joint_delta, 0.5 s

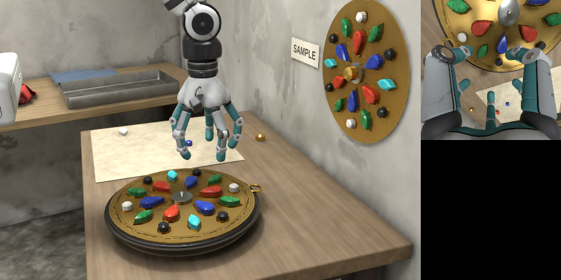R joints 14 30 116 0 34 -113, 518 -114 114, 0 0 -100, -16 99 0, 98, tips 0 -62 147, 52 -17 147, 33 45 147, -32 44 147, -52 -17 147. Torso joints 748. Base. Camera 258 -916 470, 30 88 -38, 94 -33 -3

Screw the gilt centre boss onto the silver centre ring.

R433551420506526480461t500518500i478507500m487482500r513482500l521507500 B500500500
